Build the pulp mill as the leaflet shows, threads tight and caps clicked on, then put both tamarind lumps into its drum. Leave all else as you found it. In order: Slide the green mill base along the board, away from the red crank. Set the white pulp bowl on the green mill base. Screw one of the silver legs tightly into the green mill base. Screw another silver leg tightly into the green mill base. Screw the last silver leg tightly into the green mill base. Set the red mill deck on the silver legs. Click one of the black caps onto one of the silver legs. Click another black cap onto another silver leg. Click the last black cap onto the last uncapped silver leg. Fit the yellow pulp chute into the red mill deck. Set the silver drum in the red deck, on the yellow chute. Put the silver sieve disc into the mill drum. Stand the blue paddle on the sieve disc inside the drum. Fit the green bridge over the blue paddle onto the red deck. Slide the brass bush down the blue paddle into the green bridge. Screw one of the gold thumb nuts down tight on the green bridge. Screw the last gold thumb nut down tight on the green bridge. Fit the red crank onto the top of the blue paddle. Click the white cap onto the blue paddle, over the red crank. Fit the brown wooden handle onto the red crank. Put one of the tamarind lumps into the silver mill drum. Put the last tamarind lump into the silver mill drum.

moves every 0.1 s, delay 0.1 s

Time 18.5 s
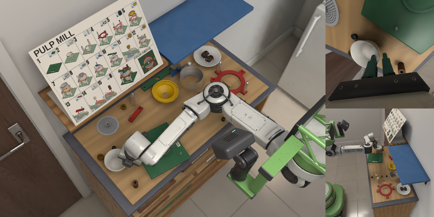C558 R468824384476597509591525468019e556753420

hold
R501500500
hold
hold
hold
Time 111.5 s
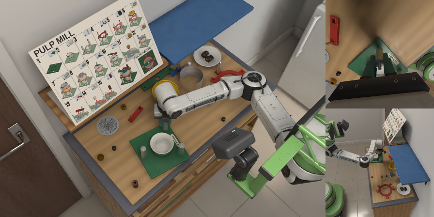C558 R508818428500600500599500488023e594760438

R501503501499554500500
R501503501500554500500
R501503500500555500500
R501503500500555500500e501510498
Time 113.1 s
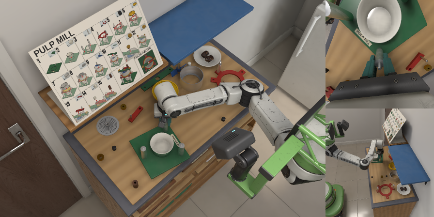C558 R508818429500600500400500510023e593770436

R501503499500553500500
R501503499500547500500
R501502500500538500500
R501502500500522500500
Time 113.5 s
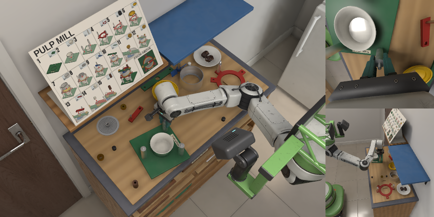C558 R509819429500600500431500572023e593774435

hold
R501502500500502500500
hold
hold
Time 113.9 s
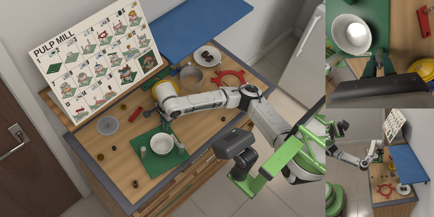C558 R509819429500600500441500581023e593776434

R500499500
hold
hold
hold
R500500500500500500511
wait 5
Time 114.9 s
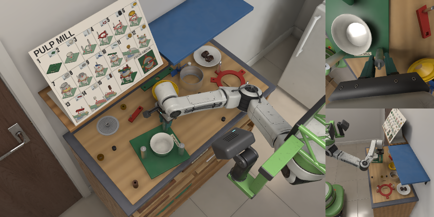C558 R509819429500600500441500581033e593776434

R501500500500494500500
R501501500500481500500
R501502500500467500500
R500501500500455500500e502489504
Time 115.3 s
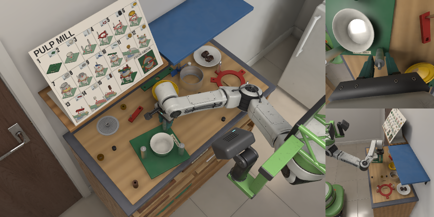C558 R509819429500600500427500569034e593775434

R500500500500447500500
R500499500500444500500e502486505
R500500499500444500500
R500499500500444500500e502487504
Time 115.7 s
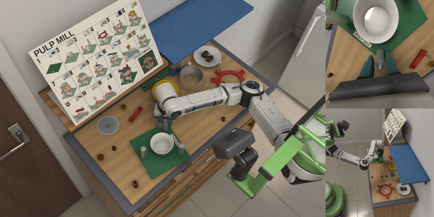C558 R509819429500600500400500500034e594771436

R500500500500444500500
R500499500500444500500
R500500499500444500500e502489503
R500499500500444500500
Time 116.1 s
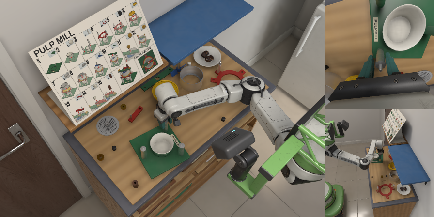C558 R509819429500600500431500428034e594767437

R501500500500444500500
R500500500500444500500e501491502
R500499500500444500500
R500499500500444500500
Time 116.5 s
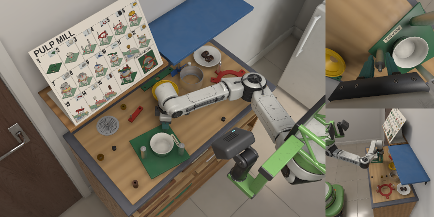C558 R509819429500600500505500400034e594762438

R500500500500444500500e499492501
R500500500500444500500
R500499499500444500500e498492501
R500500499500444500500
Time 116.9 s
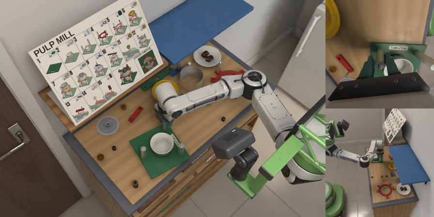C558 R509819429500600500576500435034e594759439

R500499500500444500500e500492501
R500499500500444500500
R500500500500444500500e501492501
R500500500500444500500
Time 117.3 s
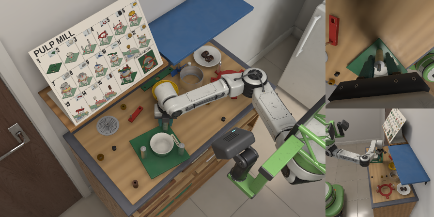C558 R509819429500600500600500510034e594756439

R500499500500444500500
R500499499500444500500e499495500
R500500500500444500500
R500500500500443501500e501493501
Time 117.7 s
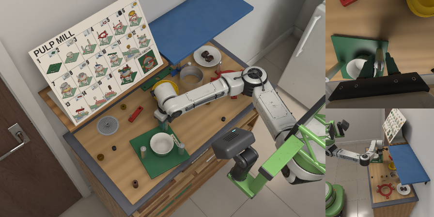C558 R509819429501600500562500579034e593754439

R500500500500446500500
R501499500500454500500
R500499500500466500500
R500500500500483500500
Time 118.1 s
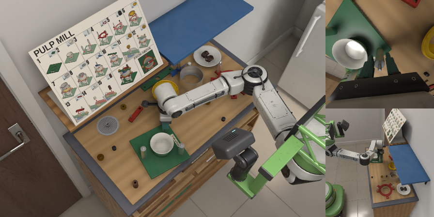C558 R509819429500600500495500600034e593752439

R500500499500495500500
hold
R500499500500500500466
hold
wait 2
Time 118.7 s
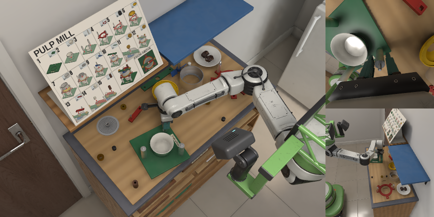C558 R509819429500600500485500599034e593752439

hold
hold
hold
hold
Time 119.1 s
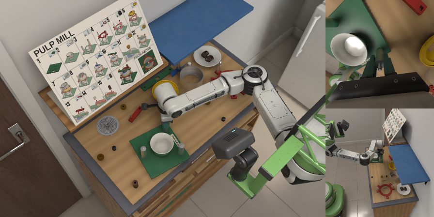C558 R509819429500600500485500599023e593752439

R501500500500505500500
R501500500500519500500e500500500
R501500500500534500500
R500500500500546500500e501502500
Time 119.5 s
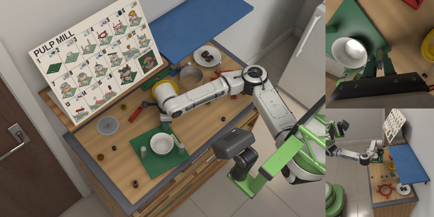C558 R509819429500600500496500600023e593752439

R500500500500553500500
R500500500500556500500e502504500
R501500500500556500500
R501500500500556500500e502504500
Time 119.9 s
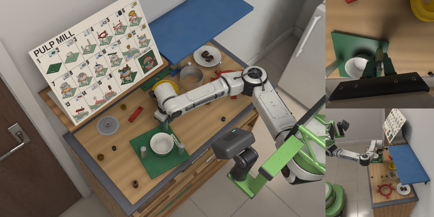C558 R508819429500600500571500570023e593754439

R501500500500556500500
R501500500500556500500
R501500500500556500500e503506500
R501500500500556500500
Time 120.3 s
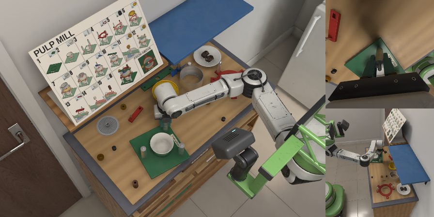C558 R508819429500600500600500508023e594756439

R501500500500557500500e503505500
R501500500500557500500
R501500500500556500500
R502500500500556500500e501508499
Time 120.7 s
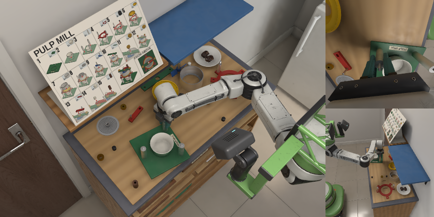C558 R508819429500600500574500432023e594758439

R502500500500556500500
R502500500500556500500e501507499
R502500500500556500500
R502500500500556500500e501507499
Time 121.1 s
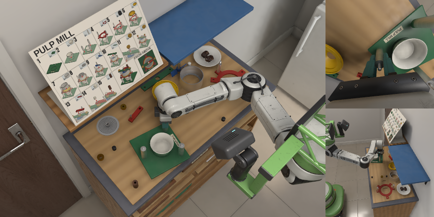C558 R508819429500600500492500400023e594762438

R502500500500556500500
R502500500500556500500
R502500500500556500500e500509498
R502500499500557500500
